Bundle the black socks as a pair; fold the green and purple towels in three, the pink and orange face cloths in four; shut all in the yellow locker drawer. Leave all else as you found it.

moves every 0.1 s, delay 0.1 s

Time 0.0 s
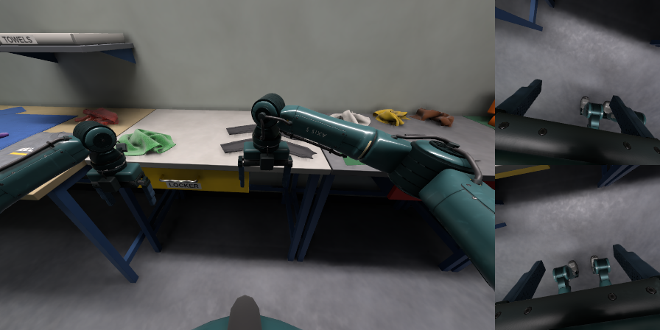C537 R512589347500600500600500501110e577547311 L416602341500600500600500501110e380559276 E499536

hold
E509499
E533496
E567492
E601488
E625485
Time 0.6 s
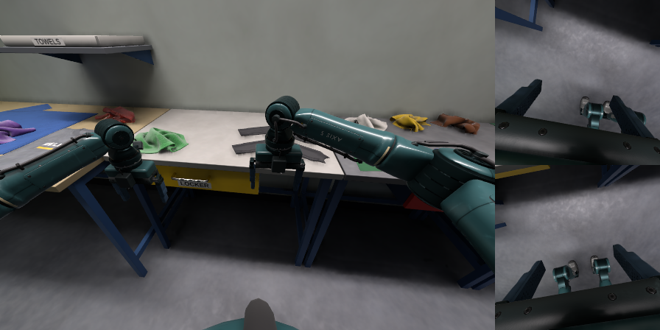C536 R524590345500600500600500491110e585547302 L428602349500600500600500490110e385560288 E505535

E635483
E629484
E607487
E571491
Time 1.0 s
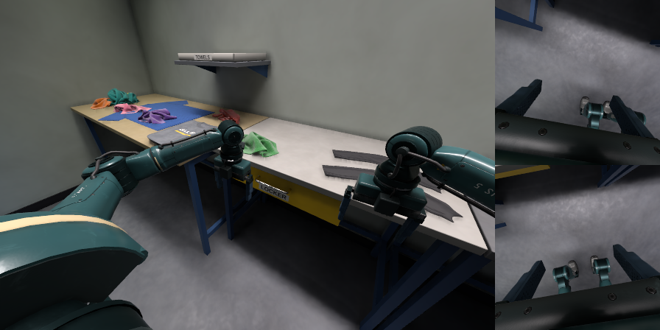C532 R579591317500600500581500442110e610548249 L498604369500600500581500441110e431561338 E536532

hold
hold
hold
hold
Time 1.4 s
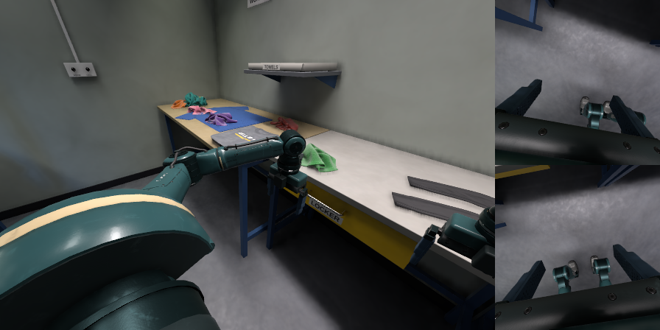C531 R597592295500600500565500424110e612549222 L532604365500600500564500424110e459562352 E550530

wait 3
E492500
E473500
E445500
E413500
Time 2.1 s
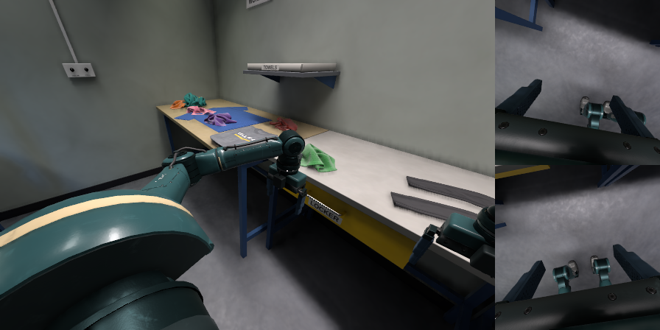C530 R596592298500600500567500426110e612549225 L529604366500600500566500425110e456562351 E548530

E384500
E360500
E342500
E331500
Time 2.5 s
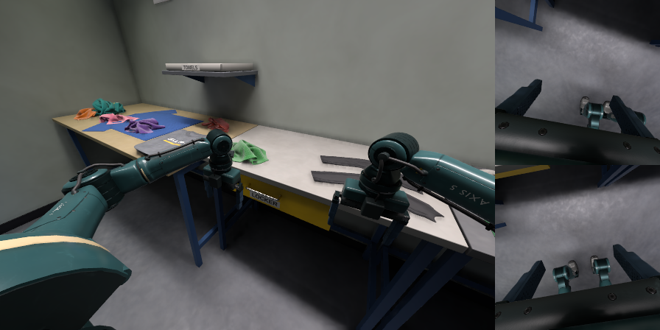C530 R560592331500600500591500459110e604549271 L470604365500600500591500459110e411562322 E524530

E327500
E332500
E346500
E365500
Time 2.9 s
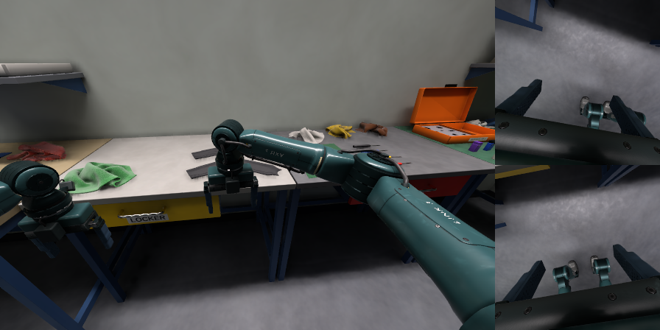C530 R479592345500600500596500529110e552549328 L389604313500600500596500528110e372562241 E484530

E391500
E422500
E454500
hold
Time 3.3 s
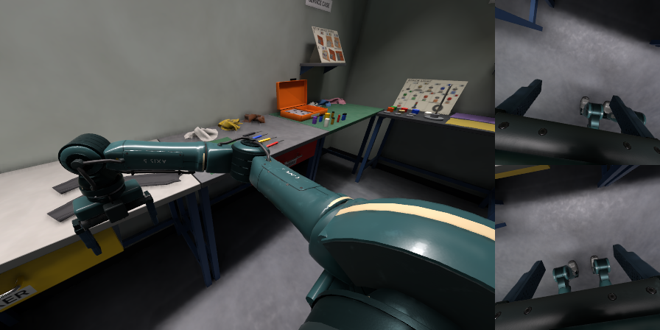C530 R426592320500600500570500572110e497549340 L362604248500600500570500571110e382562177 E454530

hold
hold
hold
hold
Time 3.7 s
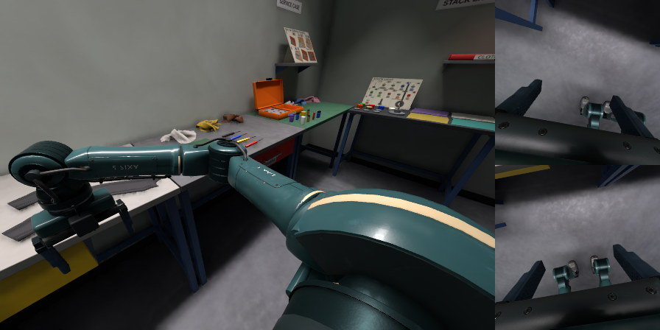C530 R419592314500600500564500577110e489549340 L361604237500600500565500576110e387562168 E450530

hold
E502500
E514499
E537498
E566497
E596496
E623494
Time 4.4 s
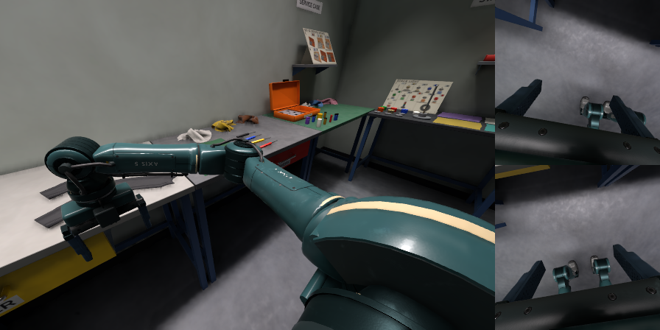C530 R430592323500600500573500569110e502549340 L363604254500600500573500568110e380562182 E457530

E646493
E662492
E672492
E674492
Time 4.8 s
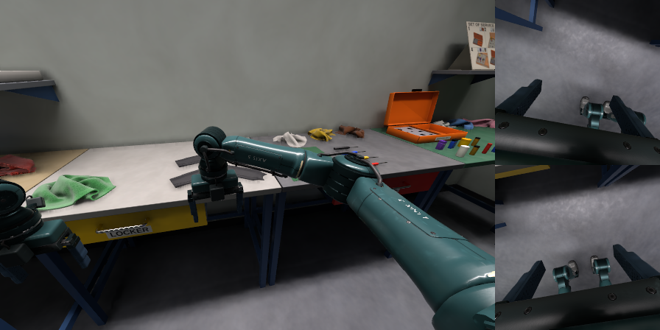C529 R490592346500600500598500520110e561550323 L397605323500600500598500519110e373562252 E489528

E670492
E657493
E637493
E613495
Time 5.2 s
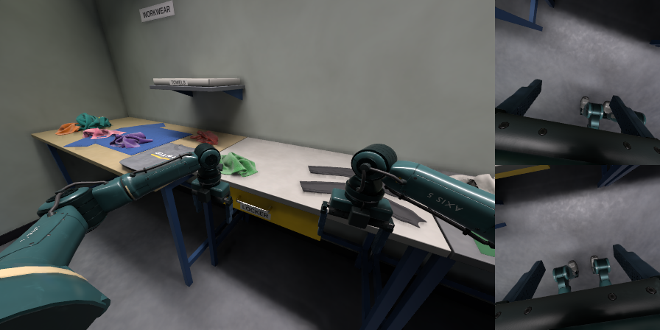C527 R569593324500600500587500451110e607550260 L484606367500600500587500450110e420563330 E530526

E583496
E550498
hold
hold
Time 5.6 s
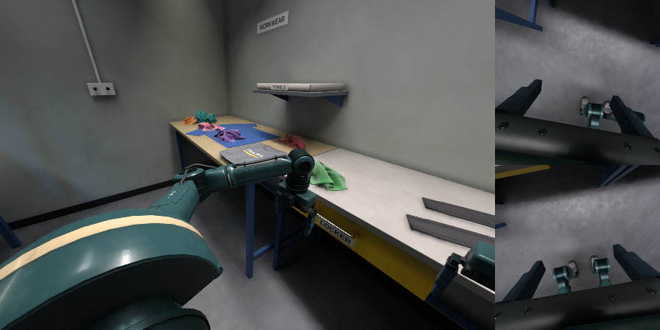C526 R601593289500600500560500420110e611551215 L540606362500600500560500420110e467563354 E553525

hold
hold
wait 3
R500498500 L500498500
R500493500e500493500 L500493500e500493500
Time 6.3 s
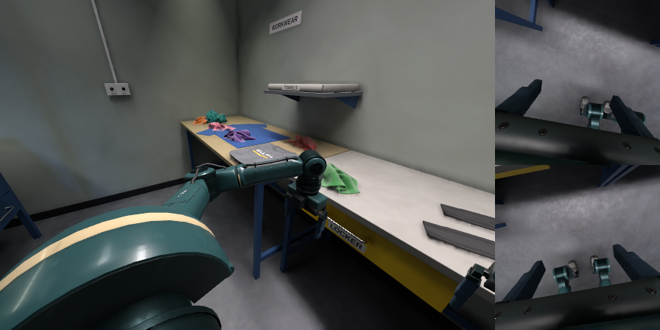C526 R603593286500600500558500418110e610551212 L544606361500600500557500418110e471563355 E555525

R500487500e500487500 L500487500e500487500
R500482500e500482500 L500482500e500482500
R500479500e500480500 L500479500e500480500
R500474500e500476500 L500474500e501477500
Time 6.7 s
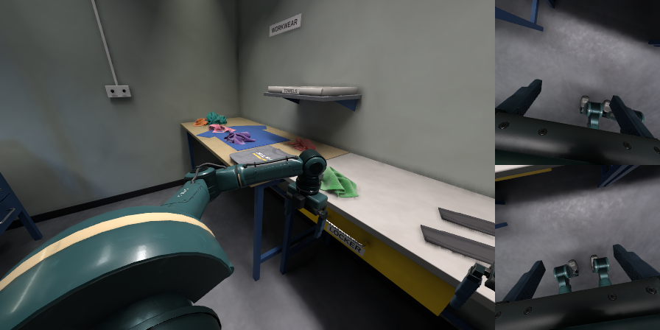C526 R603593286500600500558500418110e610552212 L544605361500600500557500418110e471564355 E555525

R500473500e500475500 L500473500e501476500
R500474500e500475500 L500474500e500475500
R500477500e500476500 L500476500e500476500
R500479500e500478500 L500478500e500477500
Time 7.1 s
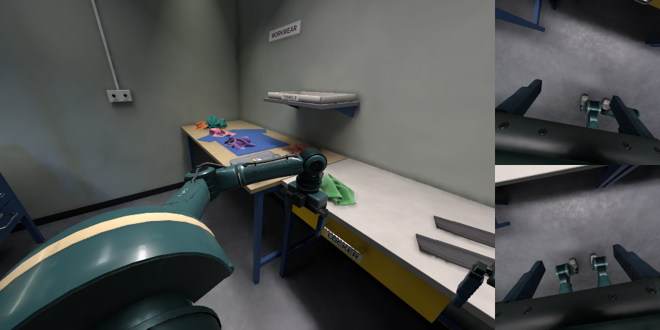C526 R603591286500600500558500418110e610551212 L544604361500600500557500418110e471564355 E555525

R500479500e500478500 L500479500e500478500
R500478500e500478500 L500478500e500478500
R500476500e500477500 L500477500e500477500
R500477500e500477500 L500477500e500477500
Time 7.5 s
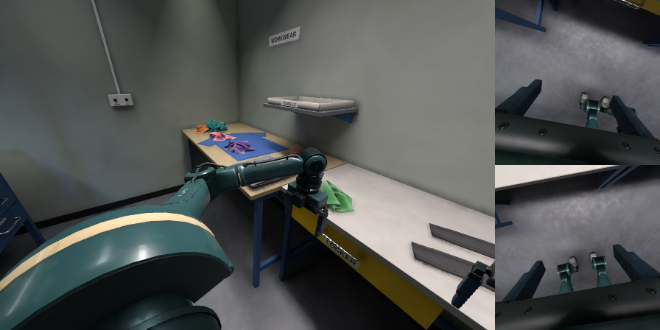C526 R603592286500600500558500418110e610551212 L544604361500600500557500418110e471564355 E555525

R500477500e500477500 L500477500e500477500
R500478500e500477500 L500477500e500477500
R500478500e500477500 L500478500e500477500
R500477500e500477500 L500477500e500477500
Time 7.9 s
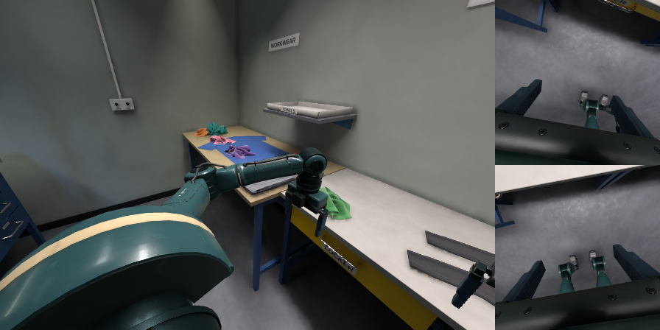C526 R603592286500600500558500418110e610551212 L545604361500600500557500418110e471564355 E555525

R500478500e500478500 L500478500e500478500
R500478500e500478500 L500478500e500478500
R500479500e500479500 L500479500e500478500
R500478500e500478500 L500478500e500478500
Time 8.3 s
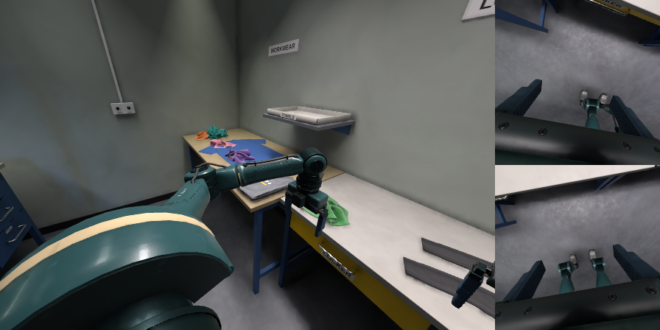C526 R603592286500600500558500418110e610551212 L545604361500600500557500418110e471564355 E555525

R500478500e500478500 L500478500e500478500
R500481500e500479500 L500481500e499479500
R500486500e500483499 L500486500e499481500
R500492500e500490500 L500492500e499488500
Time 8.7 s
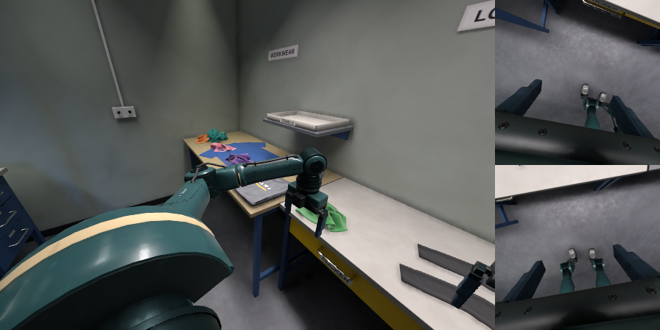C526 R603592286500600500558500418110e610551212 L545605361500600500557500418110e471564355 E555525

hold
hold
hold
hold
hold
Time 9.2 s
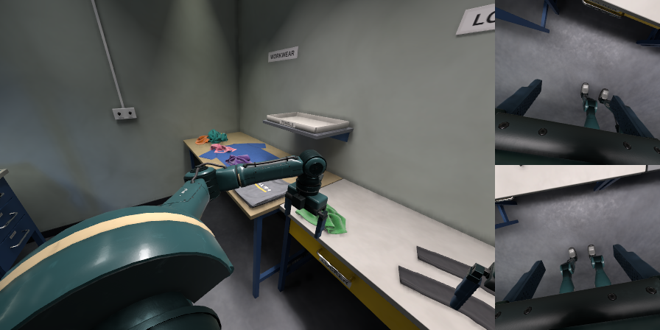C526 R603593286500600500558500418110e610551212 L544606361500600500557500418110e471563355 E555525

E497501
E478507
E447518
E411530
E383540
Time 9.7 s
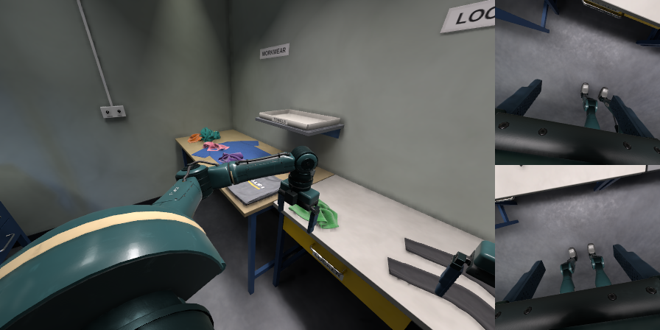C527 R599592293500600500563500423110e611550220 L535605364500600500563500422110e462562352 E551526

E367545
E367545
E385539
E417528
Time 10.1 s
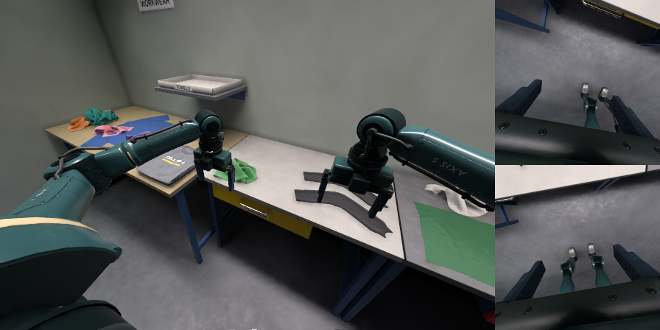C537 R555589334500600500593500464110e602546276 L464601364500600500593500463110e406559318 E522536

hold
hold
hold
hold
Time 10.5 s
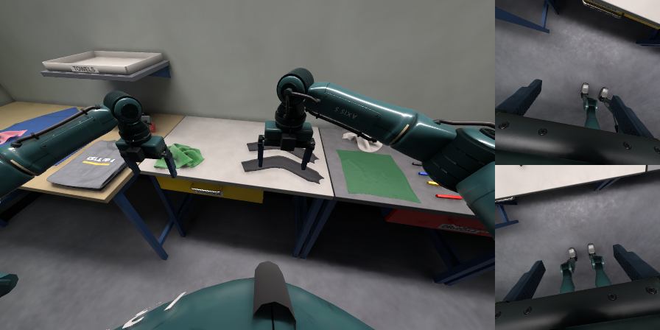C542 R524587346500600500600500491110e585545303 L428600350500600500600500490110e385557289 E505542

hold
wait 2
E494506
E476525
E454546
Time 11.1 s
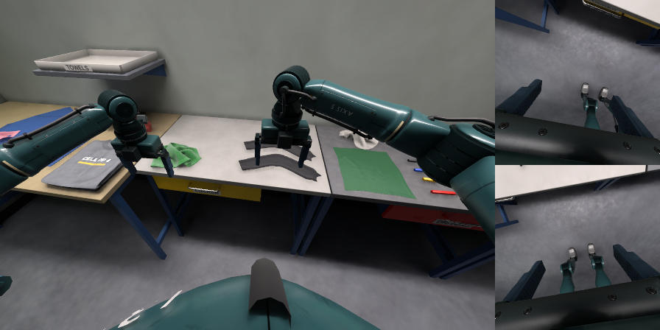C543 R522587346500600500600500493110e583544305 L426599349500600500600500492110e384557288 E504543

E445555
E457543
hold
hold
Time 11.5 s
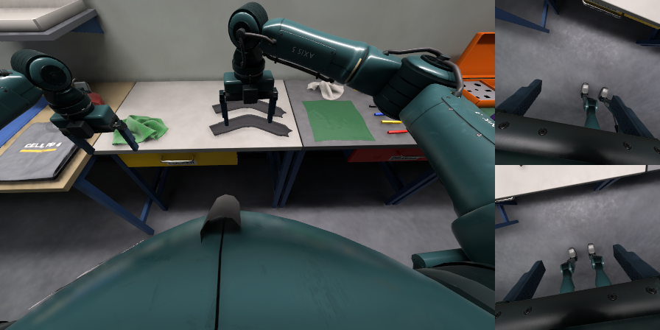C554 R499583350500600500599500512110e567541322 L405596334500600500599500512110e376553266 E493554

hold
hold
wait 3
B505501499
B513503498
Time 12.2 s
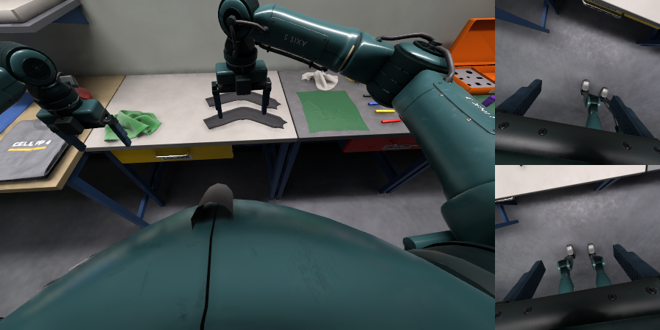C555 R496583351500600500599500514110e566540324 L403595332500600500599500514110e375553264 E492555

B525506497
B535509496
B545511494
B552512493
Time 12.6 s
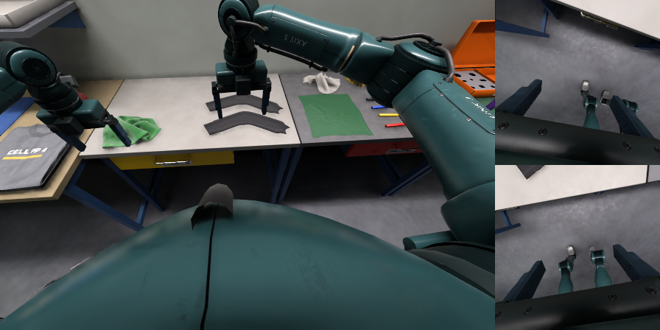C555 R496583351500600500599500514110e566540322 L403595333500600500599500514110e376553262 E492555

B559514493
B564515492
L499501501 B567516491
B569516491
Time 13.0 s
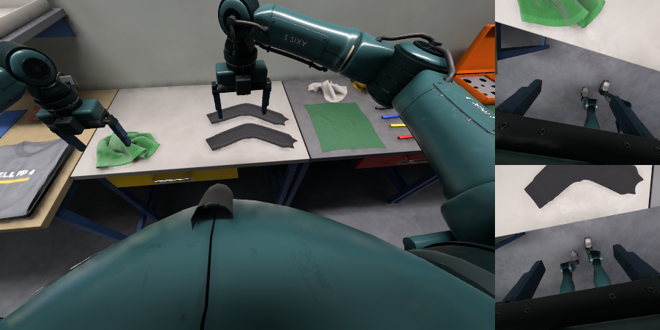C555 R496583351500600500599500514110e567540320 L403595332500600500599500514110e376553260 E492555

B568516491
B565515492
B560514492
B556513493
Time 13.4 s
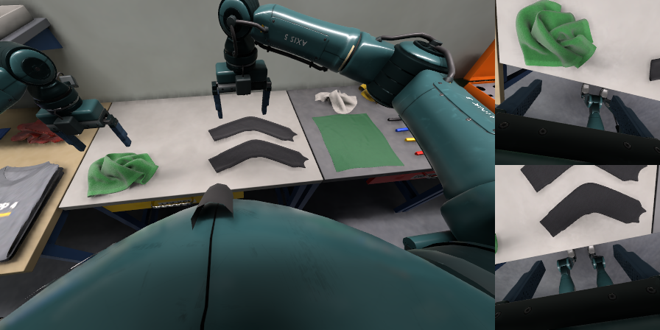C556 R496583351500600500599500514110e567540320 L403596332500600499599500514110e376553260 E492555

B548511494
B539509495
B529507496
B519505497
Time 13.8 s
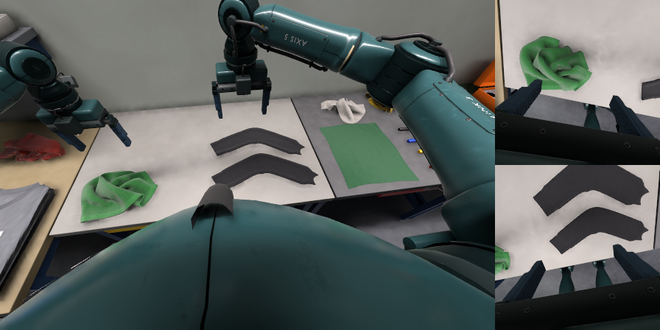C556 R496583351500600500599500514110e566540322 L403596332500600499599500514110e376553262 E492555

B508502499
hold
hold
hold
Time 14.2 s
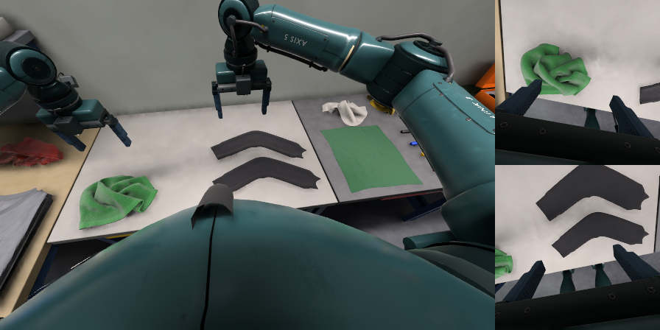C555 R496583351500600500599500514110e566540324 L402595332500600500599500514110e375553264 E492555

hold
hold
hold
hold
R500504500e500504500 L500504500e500504500
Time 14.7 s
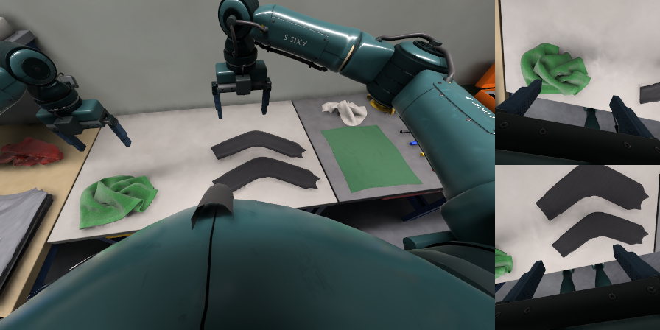C555 R496583351500600500599500514110e566540324 L402595332500600500599500514110e375553264 E492555

R500511500e500511500 L500511500e500511500
R500520500e500519500 L500520500e500519500
R500526500e500524500 L500525500e500523500
R500528500e500526500 L500528500e500525499
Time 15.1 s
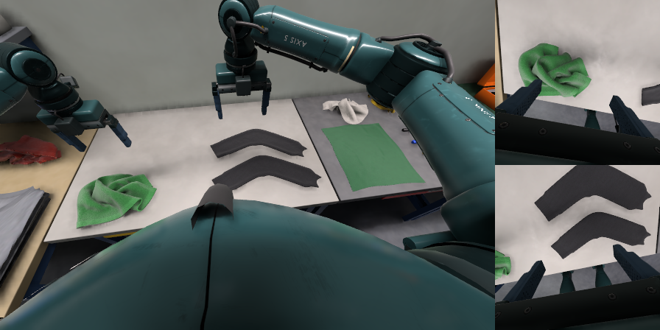C555 R496583351500600500599500514110e566541324 L403596332500600500599500514110e375553264 E492555

R500525500e500523500 L500525500e500523500
R500523500e500522500 L500524500e500523500
R500521500e500522500 L500522500e500523500
R500521500e500523500 L500522500e500523500
